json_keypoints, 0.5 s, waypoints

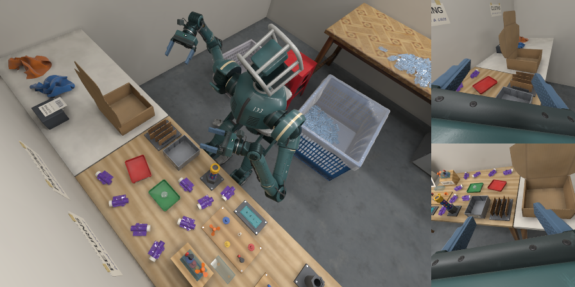R 220 -401 325, 83 28 -48, 30 -95 -5, 104. L 401 12 277, 47 -88 -7, -84 -42 -34, 110. Base. Camera 784 319 1098, -41 -28 -87, -71 70 11
{"right": {"points": [120.6, -435.5, 382.4, 201.7, -342.3, 327.8, 238.8, -460.3, 321.9]}, "left": {"points": [344.5, 117.6, 285.5, 346.0, -15.5, 255.0, 455.4, 39.2, 299.2]}, "base": [0.0, 0.0, 0.000]}

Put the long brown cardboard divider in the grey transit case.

{"right": {"points": [223.4, -418.7, 325.3, 316.5, -350.5, 280.1, 337.5, -408.2, 278.1]}, "left": {"points": [345.0, 117.5, 285.2, 346.5, -15.5, 254.8, 455.9, 39.2, 298.9]}, "base": [0.1, 0.0, 0.000]}
